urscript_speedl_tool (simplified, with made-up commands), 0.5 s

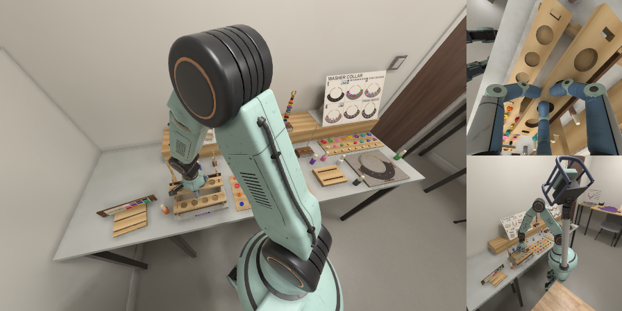R -164 633 351, -3 99 12, -25 -12 96, 17, tips 0 -14 132, 17 8 132, -15 8 132. Base. Head -43 49. Camera 1557, 0 75 66, 100 0 0

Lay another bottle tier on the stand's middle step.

speedl(in_tool([0.000, 0.004, 0.020, 0.00, 0.00, -0.01]), a=5)
rq_move(251)
set_thumb([0.000, 0.000, 0.000])
set_index([0.000, 0.000, 0.000])
set_middle([0.000, 0.000, 0.000])
set_base([0.000, 0.000, 0.000])
set_head([0.00, 0.00])
